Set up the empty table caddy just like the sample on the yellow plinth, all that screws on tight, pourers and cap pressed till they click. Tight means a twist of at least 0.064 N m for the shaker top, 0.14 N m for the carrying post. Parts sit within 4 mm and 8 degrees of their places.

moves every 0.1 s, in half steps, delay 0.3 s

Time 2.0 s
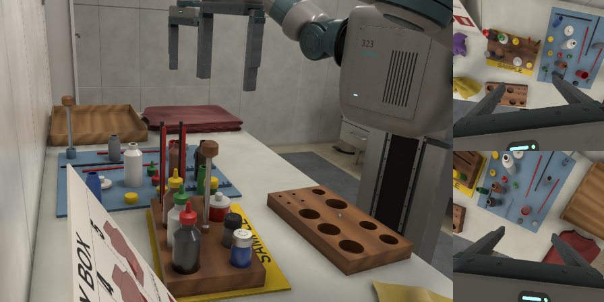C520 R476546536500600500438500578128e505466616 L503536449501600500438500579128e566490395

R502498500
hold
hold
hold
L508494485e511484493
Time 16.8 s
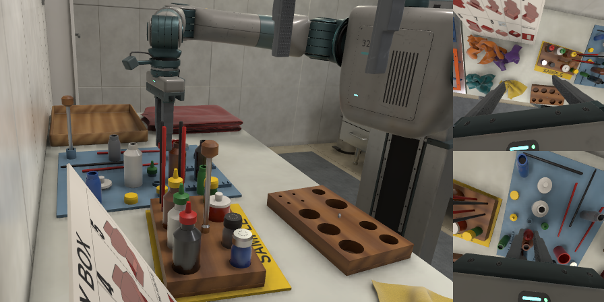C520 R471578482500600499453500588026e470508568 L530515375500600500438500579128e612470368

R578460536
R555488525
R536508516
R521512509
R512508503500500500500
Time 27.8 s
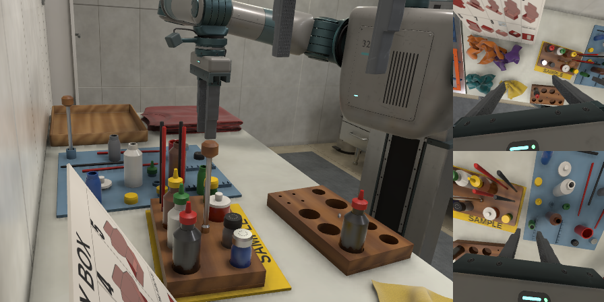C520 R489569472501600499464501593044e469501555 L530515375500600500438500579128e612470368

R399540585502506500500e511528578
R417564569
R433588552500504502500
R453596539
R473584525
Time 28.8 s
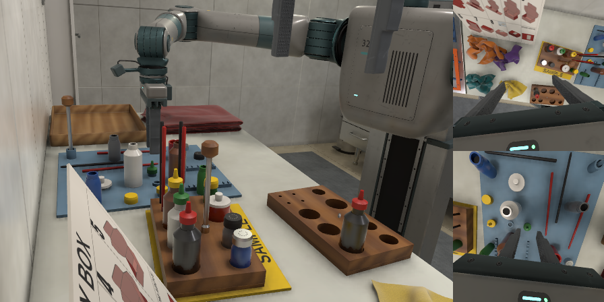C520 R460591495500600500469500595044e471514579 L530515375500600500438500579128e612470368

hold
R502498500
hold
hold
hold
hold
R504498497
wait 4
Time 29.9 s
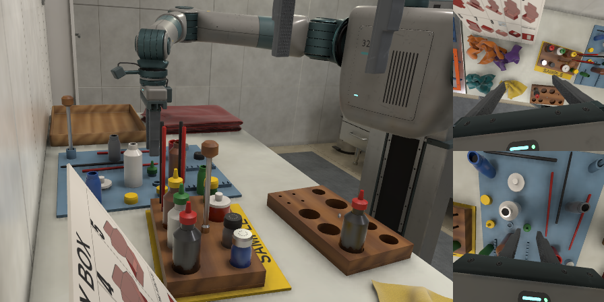C520 R460592495500600500469500595044e471514579 L530515375500600500438500579128e612470368

R502506496
R501518492
R501532492
R501542494
R500546498
R502548500e497516490
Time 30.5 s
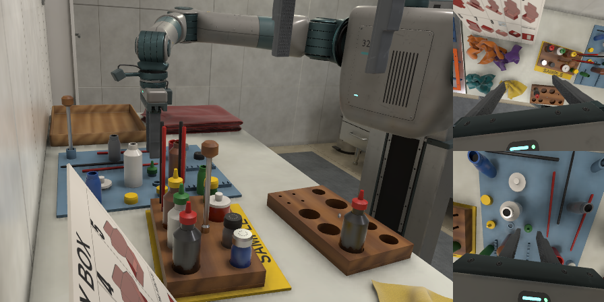C520 R460594494500600500469500595044e471515578 L530515375500600500438500579128e612470368

R502544500500500500500
R502536500
R502524500
hold
hold
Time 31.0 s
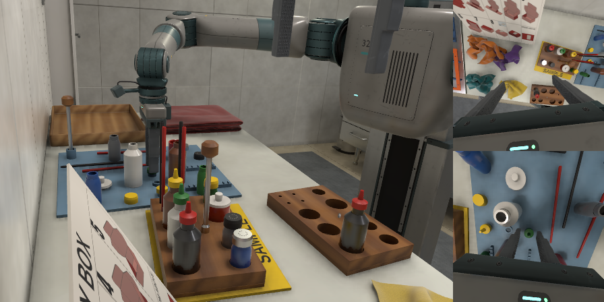C520 R460604494500600500469500595044e471518576 L530515375500600500438500579128e612470368

R502498500500500500460
R502498500500500500460
R502498500500500500468
hold
hold
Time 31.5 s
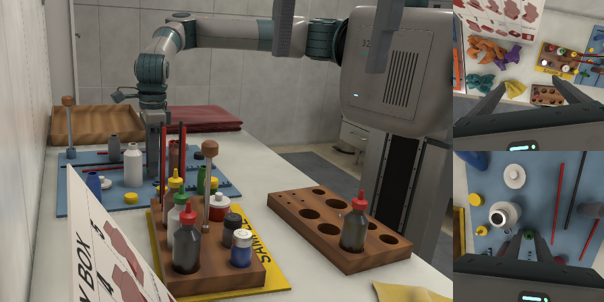C520 R460605494500600500469500595026e471519576 L530515375500600500438500579128e612470368

hold
R502482498
R502462498
R497426492
R494394485
R485370476
R480358465e495440461
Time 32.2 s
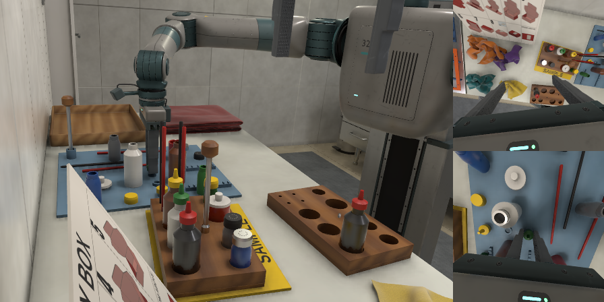C520 R459601493500600500469500595026e471517576 L530515375500600500438500579128e612470368

R469358452e493438443
R464368443e494438433
R466394444
R471424452
R480460465
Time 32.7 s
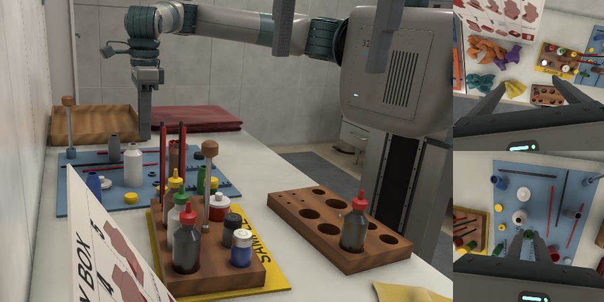C520 R454574486501600500469500595026e470506569 L530515375500600500438500579128e612470368

R486490480
R495504489
hold
hold
hold
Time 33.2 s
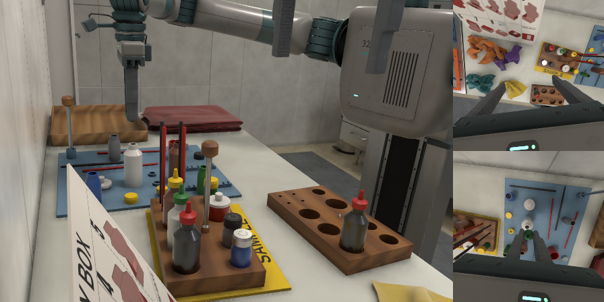C520 R450566479501600500469500595026e469502562 L530515375500600500438500579128e612470368

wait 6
R504514500
R508532499
R508554499
R508568499
R506564501
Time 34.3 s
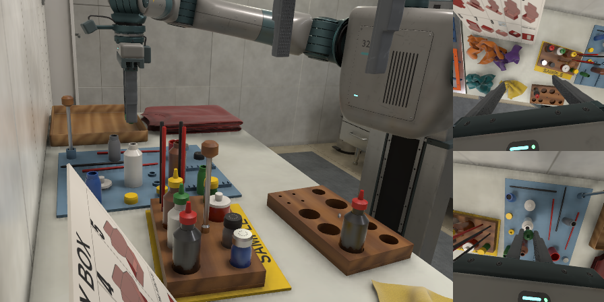C520 R450567478500600500469500595026e469503561 L530515375500600500438500579128e612470368

R504552500
R502538500
R502530500
hold
R502512502
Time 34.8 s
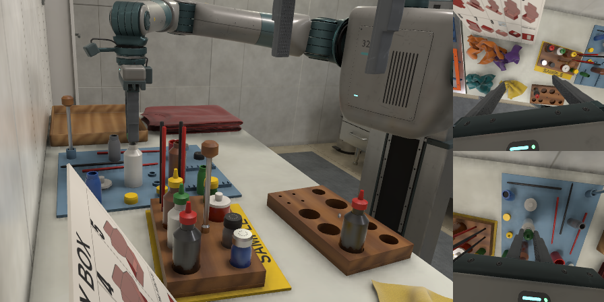C520 R450579478500600500469500595026e469509561 L530515375500600500438500579128e612470368

hold
hold
R502496502
R502476502
R508444499e501472490
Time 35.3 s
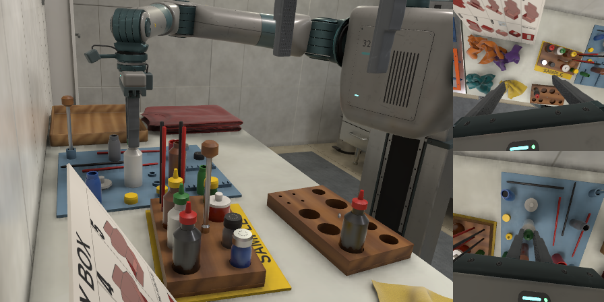C520 R451581478500600499469501595026e468509562 L530515375500600500438500579128e612470368

R519412492e503454488
R545402481
R572406468
R598418455
R618426444
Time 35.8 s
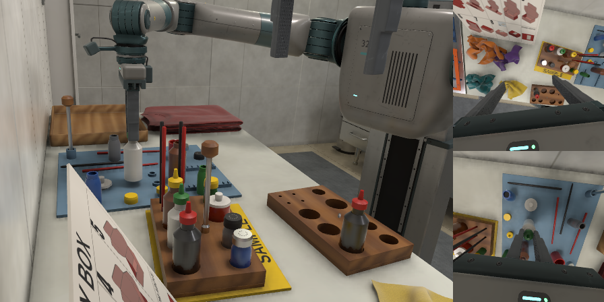C520 R452573477500600500469500595026e469504561 L530515375500600500438500579128e612470368

R630434439
R636438438500500500500e509454425
R640444438e512454419
R641452436e517452409
R643466435
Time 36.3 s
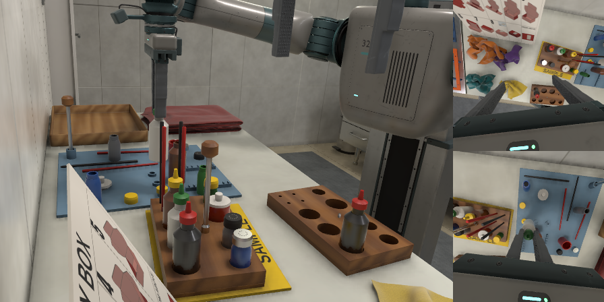C520 R472557467500600500469500595026e470495551 L530515375500600500438500579128e612470368

R645482435
R645494433
R647504433e532482383
R645516433e536486381
R643528435e541496380
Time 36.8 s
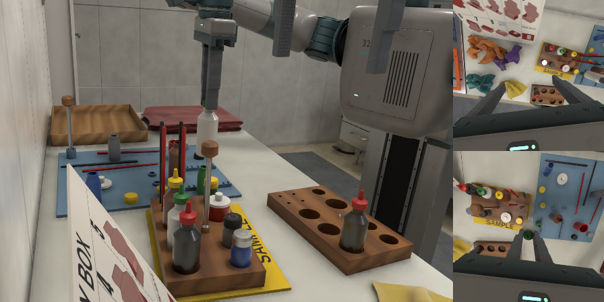C520 R501550454499600500469500595026e474487532 L530515374500600500438500579128e612470368

R641538436e547502379
R640544438
R638546438
R636548438
R623548444
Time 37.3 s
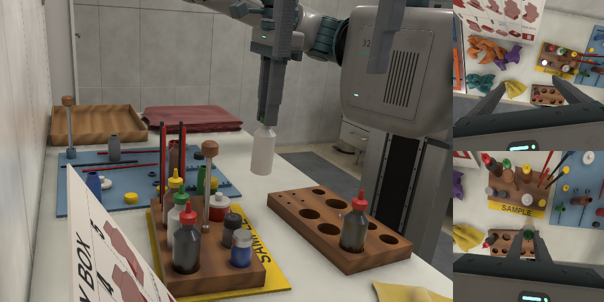C520 R530555440499600500469499595026e483485507 L530515374500600500438500579128e612470368

R604548454
R572548470
R544542483
R521530492
hold
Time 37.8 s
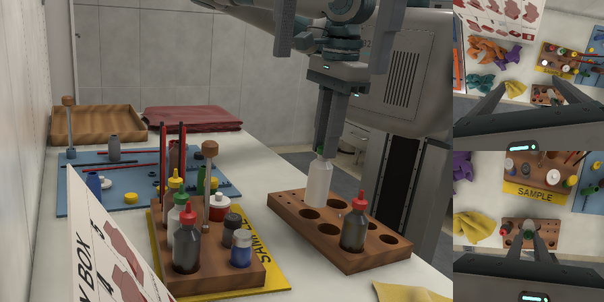C520 R555565428500600501469499595026e495489485 L530515374500600500438500579128e612470368

hold
R502498502
hold
hold
hold
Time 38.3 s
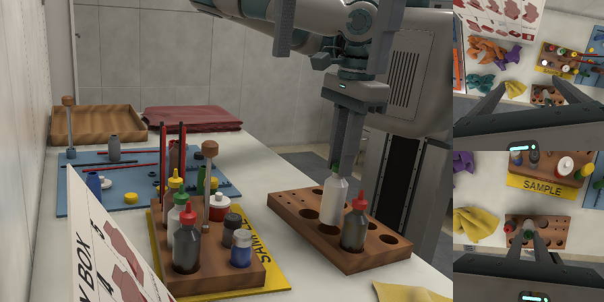C520 R559570426500600500469500595026e497492483 L530515374500600500438500579128e612470368

hold
R499498506
hold
R499498506
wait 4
R500496502
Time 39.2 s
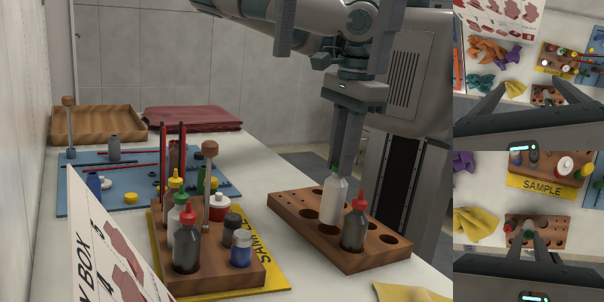C520 R559570427500600500469500595026e496492483 L530515374500600500438500579128e612470368

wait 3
R502510502
R504522500e501514494
R504532500e501518492
R502534500e501520492
R502532502e499524494
R502532504e498522496
R502528504
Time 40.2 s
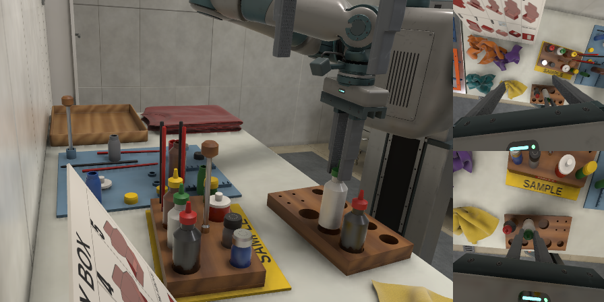C520 R559574426500600500469500595026e497494482 L530515374500600500438500579128e612470368

R500526504
R500516502
hold
hold
hold
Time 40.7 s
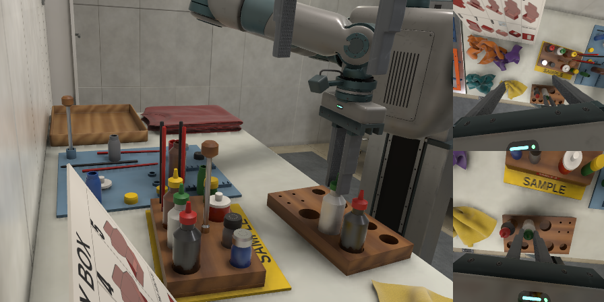C520 R559580426500600500469500595026e496497481 L530515374500600500438500579128e612470368

R500500502500500500515
R500500502500500500512
hold
hold
R502488504
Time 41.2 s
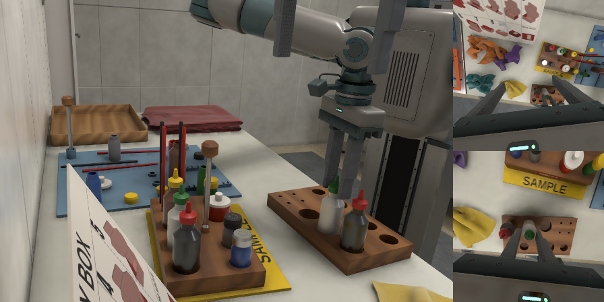C520 R559581426500600500469500595041e497497481 L530515374500600500438500579128e612470368

R502472504
R500442504
R496412503
R483400510500504500500
R463410520500510500500
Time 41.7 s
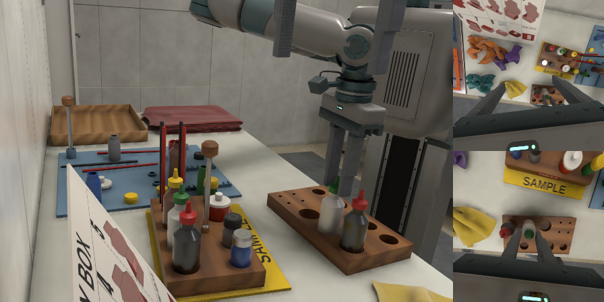C520 R559578426500600500469500595038e497495481 L530515374500600500438500579128e612470368

R431428534500518500500
R395444550500526500500
R370452561500532500506e430480616
R355458569500536500500e430482629
R353458571500538500500e438484632
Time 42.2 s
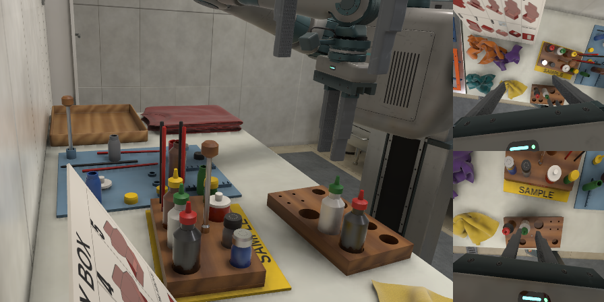C520 R549561430500600500477500597038e491486492 L530515374500600500438500579128e612470368

R351458571500540500500
R351458571502540500500
R349458570502538500500
R351460571502538502500
R355464569500536502500e477500606
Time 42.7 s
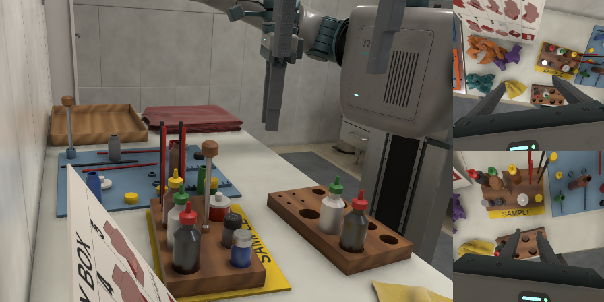C520 R519552444501600500504500600044e479483519 L530515374500600500438500579128e612470368

R368482563500534502500e483506591
R389508553500528502500
R410548544502524502500
R423590535502520502500
R432622532502518500500
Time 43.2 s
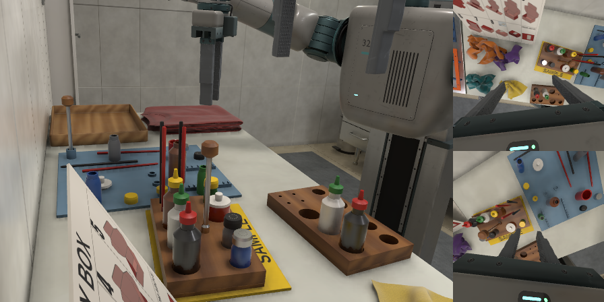C520 R491547457501600499528500596044e473484540 L530515375500600500438500579128e612470368

R434642530500516500500e480578530
R438648531500516502500
R444648530500514502500
R457632523500512502500
R472604515
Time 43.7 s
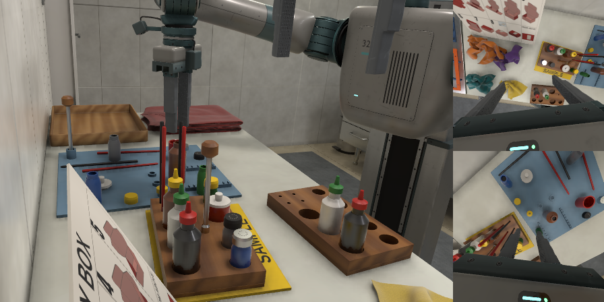C520 R476571463501600500540499592044e470497548 L530515374500600500438500579128e612470368

R485568508
R496534503
hold
hold
hold
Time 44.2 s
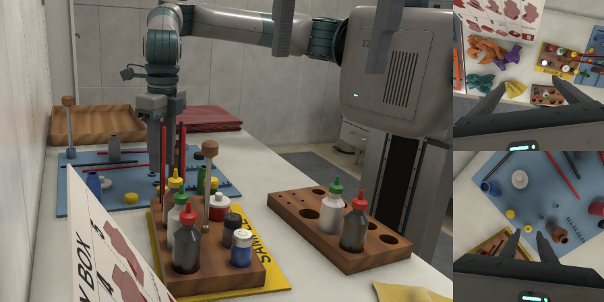C520 R469591466500600501545499589044e468508550 L530515375500600500438500579128e612470368

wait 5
R504498498
hold
hold
hold
hold
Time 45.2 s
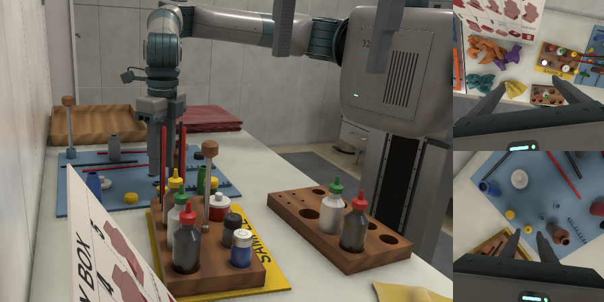C520 R470592466500600500545500589044e468509550 L530515375500600500438500579128e612470368

R504508500
R506520499
R506534499
R504542498e499518490
R502548500
R502548500
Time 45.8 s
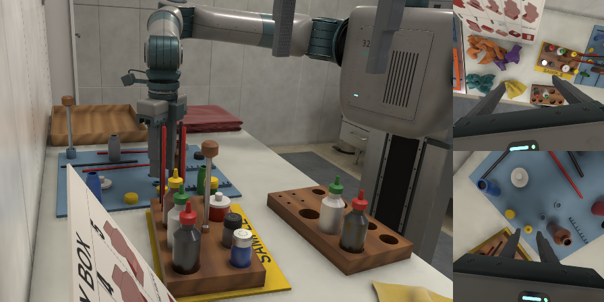C520 R470594466500600500545500589044e468510549 L530515375500600500438500579128e612470368

R502542500
R502534500
R502524502
R502512502
hold
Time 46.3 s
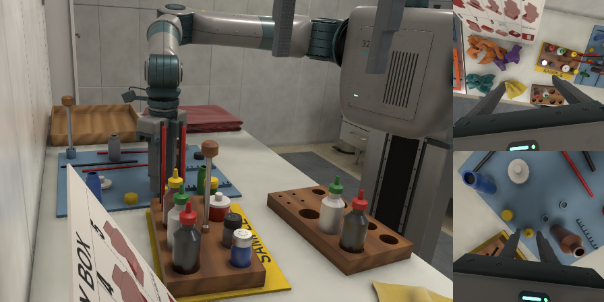C520 R470604465500600500545500589044e468514548 L530515375500600500438500579128e612470368

R502498502500502500460
R502498500500502500460
R502498500500500500465
hold
hold
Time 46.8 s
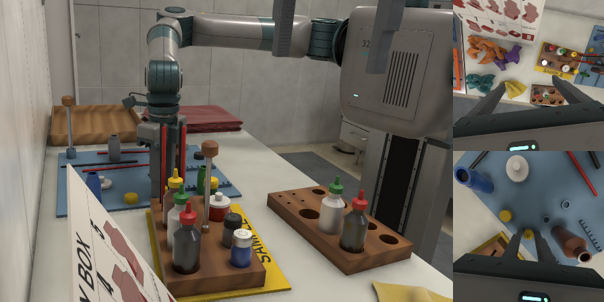C520 R470605466500600500545500589026e468515548 L530515375500600500438500579128e612470368

hold
R502482502
R503462506
R504424515
R509394527
R513370544e504436547
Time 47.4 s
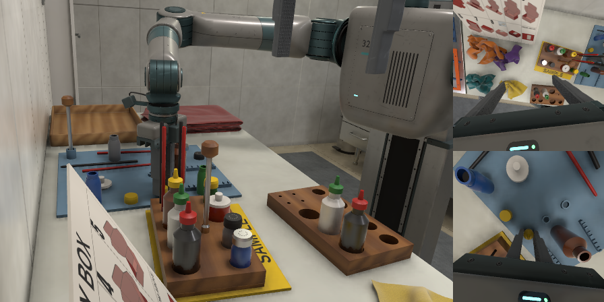C520 R470603466500600500545500589026e468514548 L530515374500600500438500579128e612470368

R515360558e509430561
R520360571e512434568
R523370579e515444574
R521394575e516454570
R518424565
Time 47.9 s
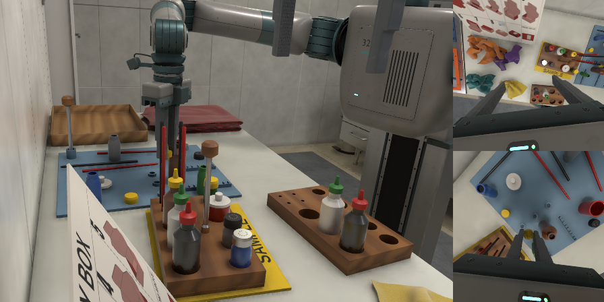C520 R472579474500600499545501589026e469502559 L530515375500600500438500579128e612470368

R513462546
R509492529
R506504515
hold
hold
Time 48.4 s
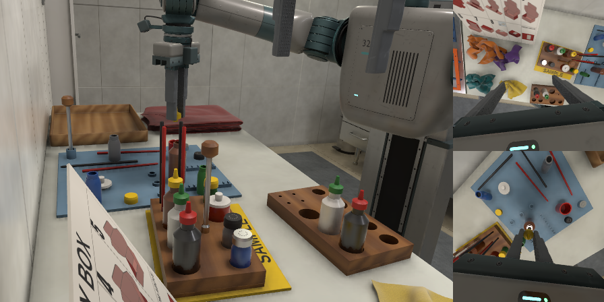C520 R475565486500600500545500589026e472496571 L530515375500600500438500579128e612470368

hold
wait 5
R506514497
R511532493
R511556491
R509568493
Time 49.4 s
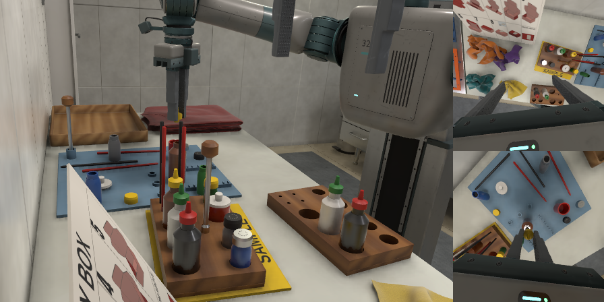C520 R475566487500600500545500589026e472497572 L530515375500600500438500579128e612470368

R507566495
R504552498
R504538500
R504530502
R504520502
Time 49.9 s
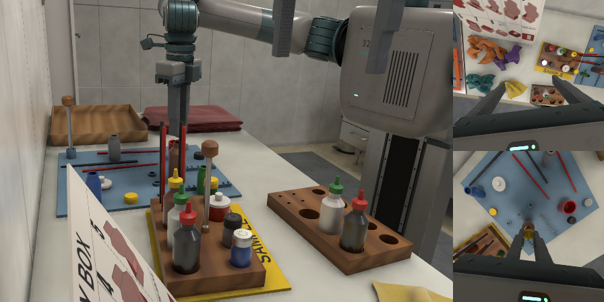C520 R477577485500600501545499589026e470502569 L530515375500600500438500579128e612470368

hold
hold
hold
hold
hold
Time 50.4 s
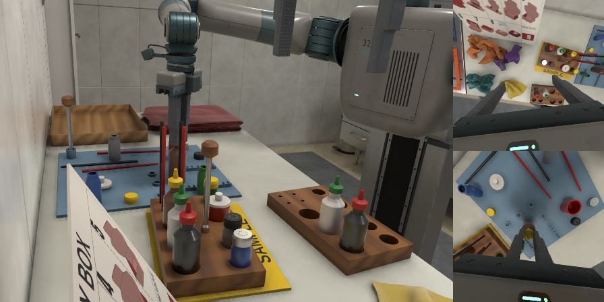C520 R477581485499600500545500589026e470504569 L530515375500600500438500579128e612470368

R502496502e500494498
R504474500e502480500
R510434497
R519392490
R543370477
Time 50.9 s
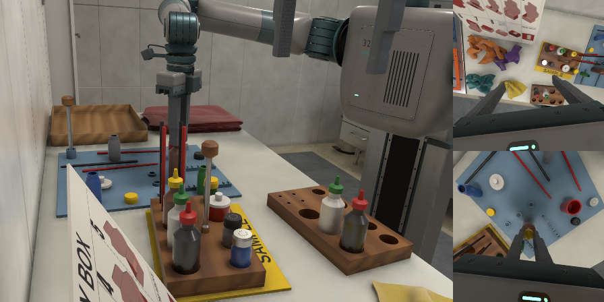C520 R477581485500600500545500589026e470503569 L530515374500600500438500579128e612470368

R567372464
R591396448e506434430
R610426437500500500500e507440410
R628458427e509448392
R638480422e511460376
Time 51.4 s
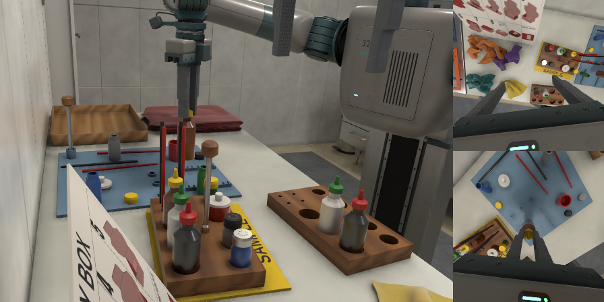C520 R486558480500600500545500589026e472491564 L530515375500600500438500579128e612470368

R645502419e516468363
R647516417e521478356
R647528417e528486348
R645534419e537494345
R645538419e545500344
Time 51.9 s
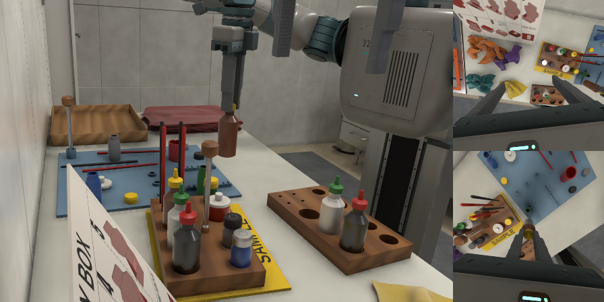C520 R513554464499600500545500589026e474482539 L530515375500600500438500579128e612470368

R642540420e555506345
R630542427e559510358
R612542437
R580544455
R549542474
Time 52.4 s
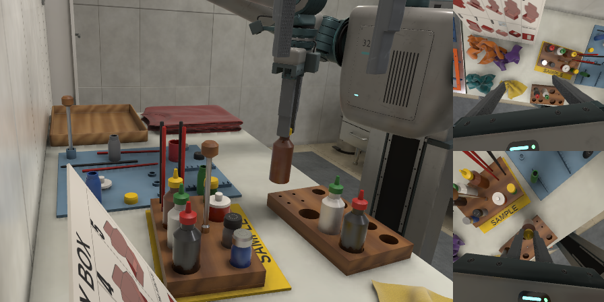C520 R541562448500600501545499589026e484480507 L530515374500600500438500579128e612470368

R524532489
hold
hold
hold
hold
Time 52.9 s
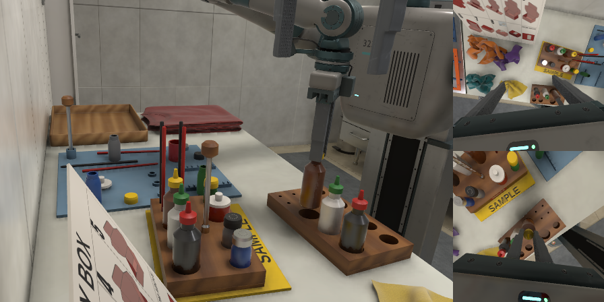C520 R552570441500600500545500589026e489484495 L530515374500600500438500579128e612470368

hold
hold
R500498504
hold
R500498504
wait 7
R502510502
R504522502
R504532502
